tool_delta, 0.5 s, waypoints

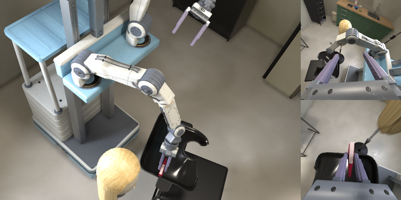R 230 1438 550, -14 87 -48, -93 5 37, 20. L 240 875 901, -49 62 -61, -87 -34 35, 80. Camera 2377, 10 83 55, 99 -12 0

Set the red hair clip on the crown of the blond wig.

R635518332495502501480 L500500500
